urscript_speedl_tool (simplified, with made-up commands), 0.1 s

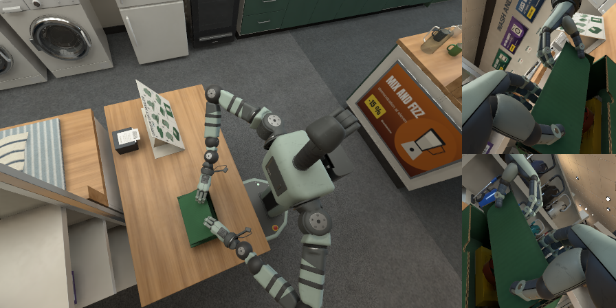R -36 1047 243, -13 86 -49, -20 -51 -84, 53, tips 15 7 105, 17 72 105, 3 72 105, -11 68 102. L 12 1044 119, -40 86 32, 69 51 -52, 47, tips 14 -11 105, 17 -71 105, 3 -71 105, -10 -68 102. Base. Camera 1197, 8 91 41, 100 -9 0

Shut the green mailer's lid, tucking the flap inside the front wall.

right: speedl(in_tool([0.020, -0.040, 0.049, 0.25, -0.10, 0.12]), a=5)
right: rq_move(97)
right: set_thumb([0.002, -0.013, 0.000])
right: set_index([-0.003, 0.011, -0.002])
right: set_middle([0.000, 0.000, 0.000])
right: set_ring([0.000, 0.000, 0.000])
left: speedl(in_tool([0.022, 0.038, 0.049, -0.25, -0.01, -0.08]), a=5)
left: rq_move(119)
left: set_thumb([-0.004, 0.011, 0.001])
left: set_index([0.000, 0.000, 0.000])
left: set_middle([0.000, 0.000, 0.000])
left: set_ring([0.000, 0.000, 0.000])
set_base([0.000, 0.000, 0.00])
